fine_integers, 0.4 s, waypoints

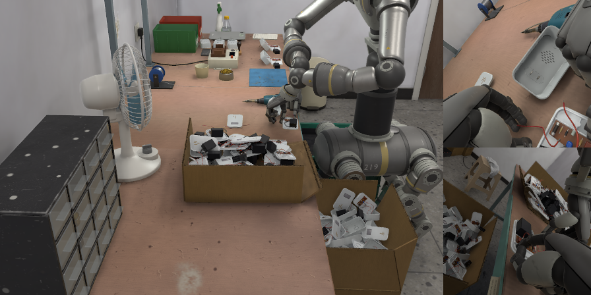R 418 159 752, 5 12 -99, 40 91 13, 0, tips 28 66 79, 24 92 102, 4 33 53, -8 32 50, -18 31 46. L 499 243 767, -10 6 -99, -85 51 11, 14, tips 12 -26 105, 20 -53 105, 5 -53 105, -8 -34 56, -18 -33 50. Camera 791 1845 1533, -4 -88 -48, -100 5 -1
41795,15897,75178,6441,30442,2009,0,2761,6551,7940,2392,9236,10182,418,3342,5342,-801,3158,4966,-1847,3131,4595,49913,24323,76728,15205,-26812,-1531,1447,1218,-2595,10460,1977,-5303,10529,536,-5300,10547,-810,-3386,5561,-1810,-3271,5043

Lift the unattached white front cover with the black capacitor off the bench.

41793,15835,74894,6465,30459,1823,0,2760,6545,7937,2333,8890,10327,419,3344,5332,-808,3111,5010,-1798,3074,4668,48823,23956,78677,15080,-26711,-1805,1445,1286,-2549,10455,1975,-5225,10541,534,-5294,10549,-890,-3389,5565,-1707,-3271,5000
